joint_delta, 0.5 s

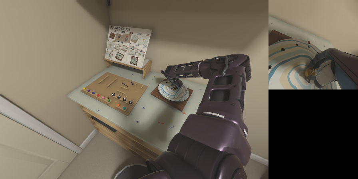R joints -42 108 8 86 70 -71 120, 372 -586 58, -1 0 -100, -23 -97 1, 16, tips 10 25 104, 21 53 105, 5 54 105, -9 36 47, -18 35 43. Torso joints 605. Base. Head -34 44. Camera 119 -50 530, 60 -40 -69, -56 -83 0

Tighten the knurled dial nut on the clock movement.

R454551494462584503556485t510530486i496483494m500484493r500499500l500499501 B500500500
